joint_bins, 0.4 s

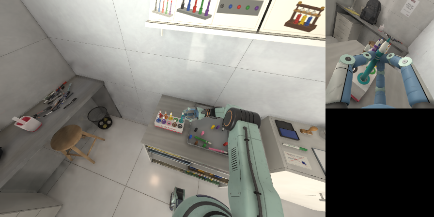R joints 1 77 59 71 104 -54, 503 226 142, -39 92 -1, 92 39 -1, 7, tips 0 -18 146, 5 6 143, -6 6 143. Torso joints 302. Base. Camera 41 233 787, 58 19 -79, 31 -95 0

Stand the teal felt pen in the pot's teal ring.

127 124 133 112 104 124 0 128 128 128 128 128 128 128 128 128 128 128 128 128
